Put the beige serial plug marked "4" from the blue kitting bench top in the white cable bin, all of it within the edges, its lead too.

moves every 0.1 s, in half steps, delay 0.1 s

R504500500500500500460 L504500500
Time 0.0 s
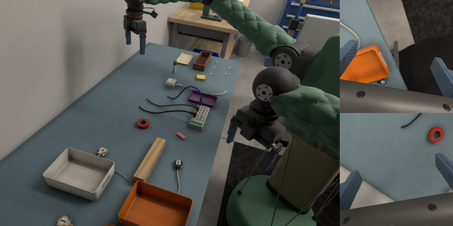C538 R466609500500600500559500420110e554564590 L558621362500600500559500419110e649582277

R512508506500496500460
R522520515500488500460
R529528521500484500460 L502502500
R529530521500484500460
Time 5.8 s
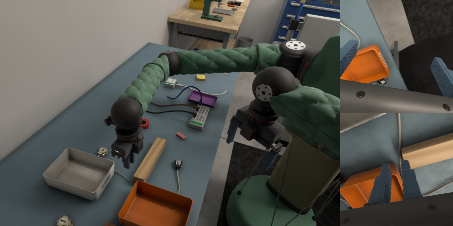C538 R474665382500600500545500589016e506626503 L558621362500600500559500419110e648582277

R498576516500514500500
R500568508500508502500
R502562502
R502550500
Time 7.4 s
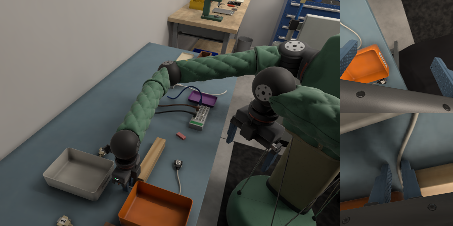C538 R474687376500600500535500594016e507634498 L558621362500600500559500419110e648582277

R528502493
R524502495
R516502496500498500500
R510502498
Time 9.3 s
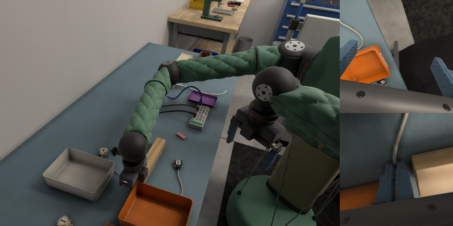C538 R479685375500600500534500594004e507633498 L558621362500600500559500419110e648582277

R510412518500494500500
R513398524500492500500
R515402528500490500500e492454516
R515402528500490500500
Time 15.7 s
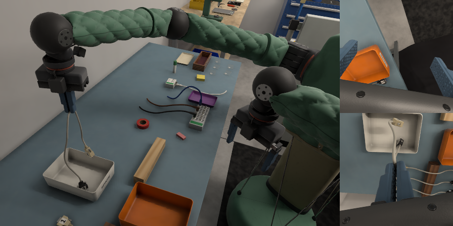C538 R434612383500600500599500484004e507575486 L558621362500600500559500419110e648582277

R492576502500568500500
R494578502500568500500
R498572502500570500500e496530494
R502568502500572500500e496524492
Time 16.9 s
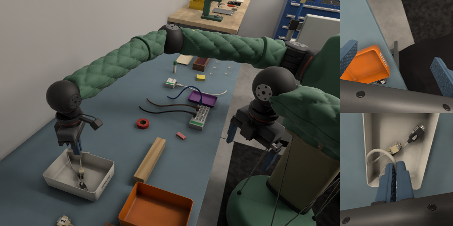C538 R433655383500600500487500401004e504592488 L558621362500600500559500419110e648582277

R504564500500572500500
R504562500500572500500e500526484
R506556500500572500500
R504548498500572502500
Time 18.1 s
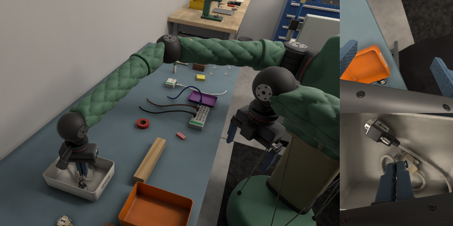C538 R434680383501600500400501509004e504601486 L558621362500600500559500419110e648583277

R502504500500520502500
hold
hold
R502500500500500500500
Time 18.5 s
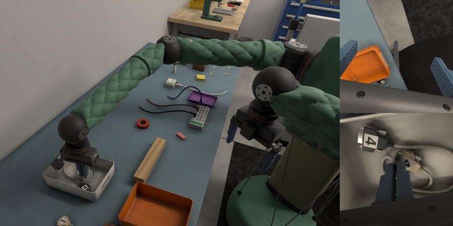C538 R434681383500600500402500521004e504601486 L558621362500600500559500419110e648583277

R502500500500500500526
hold
hold
hold
hold
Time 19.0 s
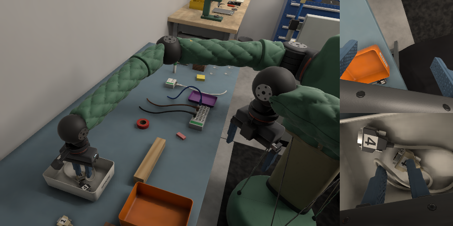C538 R434681383500600500402500521030e504601486 L558621362500600500559500419110e648583277

hold
R504474500500492500500e502488492
R504446500500484500500e500476490
R504412500500476500500e502464496
R508400504500468500500e502462502
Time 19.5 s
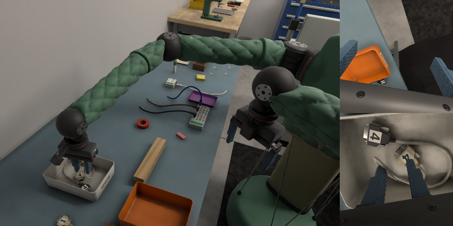C538 R434671383500600500401500512030e504596487 L558621362500600500559500419110e648582277

R520388513500458500500e503456520
R539398527500452500500e503458542
R561418546500448500500e504466570
R578438558502446500500e506476584
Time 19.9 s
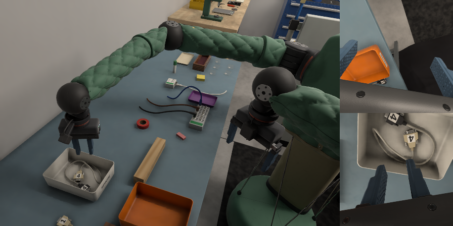C538 R441650388500600499402500479030e505586498 L558621362500600500559500419110e648582277

R586454564502448500500e508482588
R584460560500452498500e510488582
R571468550500460498500e510490564
R553480537500470498500
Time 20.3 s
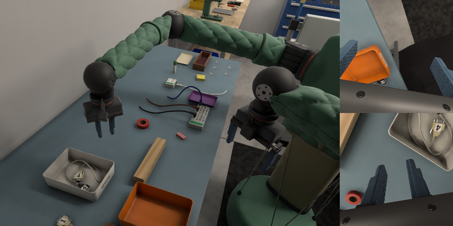C538 R456642400499600500415499448030e507583516 L558621362500600500559500419110e648583277

R528490517502484498500
hold
hold
hold
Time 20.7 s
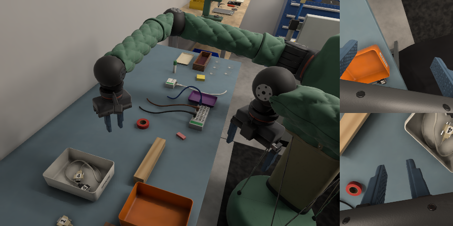C538 R460641402500600500419500442030e508582519 L558621362500600500559500419110e648583277

L504500500
R504500500
hold
hold
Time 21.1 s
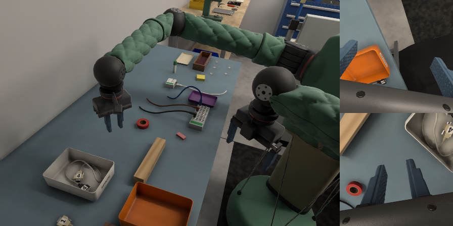C538 R460641403500600500419500442030e508582519 L558621362500600500559500419110e648583277

hold
hold
hold
hold
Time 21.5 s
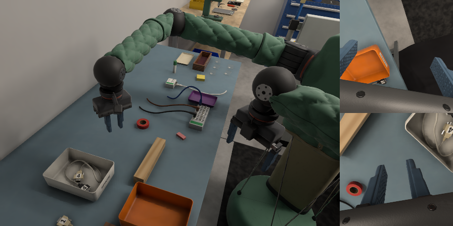C538 R460641403500600500419500442030e508582519 L558621362500600500559500419110e648583277

done
